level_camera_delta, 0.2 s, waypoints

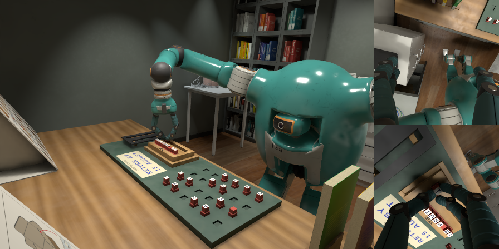R -65 307 865, 9 99 6, 99 -9 12, 2, tips 0 -10 145, 12 14 146, -12 5 145. L 472 54 484, -1 100 1, -77 -1 64, 126, tips 0 75 145, 12 -74 147, -12 -74 147. Base. Camera 376, 1 29 96, 100 -4 0

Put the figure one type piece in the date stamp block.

R500504501500500500498t500505498i500493498m500500500 L500500500 B500500500
